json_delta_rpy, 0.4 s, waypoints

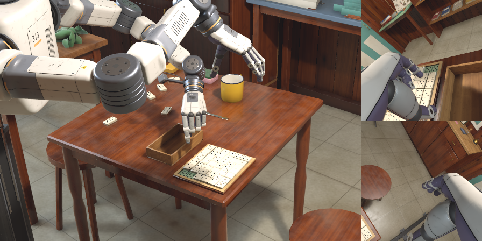R 624 17 375, 0 0 -100, 100 0 0, 96, tips 15 -12 123, 21 106 124, 4 106 125, -13 107 122, -28 104 102. L 470 193 76, 2 -27 -96, -7 96 -27, 38, tips 15 -11 125, 16 -83 125, 6 -43 74, -10 -40 66, -21 -39 60. Base. Camera 687 -1289 983, -14 86 -49, 99 13 -5

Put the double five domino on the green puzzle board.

{"right": {"position": {"x": 0.3, "y": -0.1, "z": 0.0}}, "left": {"position": {"x": -22.2, "y": 146.2, "z": -11.7}, "rotation": {"roll": 5.3, "pitch": 0.5, "yaw": 0.1}, "thumb": {"thumb_x": 0.0, "thumb_y": -0.4, "thumb_z": 0.0}, "index": {"index_x": 0.0, "index_y": 0.3, "index_z": 0.0}, "middle": {"middle_x": -0.8, "middle_y": 0.0, "middle_z": 0.2}, "ring": {"ring_x": -0.5, "ring_y": 0.0, "ring_z": -0.2}, "little": {"little_x": 0.5, "little_y": 0.2, "little_z": -0.4}}, "base": {"forward": 0.1, "left": -0.1, "turn_left": 0.0}}
